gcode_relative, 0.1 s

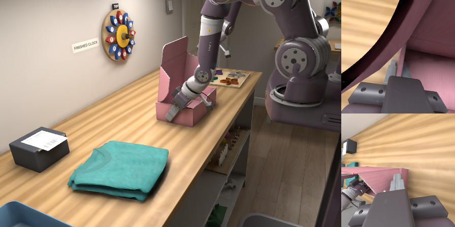R 495 -164 140, 46 48 -75, 22 -87 -43, 0. L 477 105 30, 58 4 -82, -1 -100 -5, 16. Base. Camera 46 940 492, 41 -80 -43, -89 -45 -3

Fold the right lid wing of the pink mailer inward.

T1 G91 G1 X-0.7 Y12.3 Z0.1
T2 G91 G1 X0.0 Y0.0 Z0.0 A0.0 B0.0 C0.0 S12.8
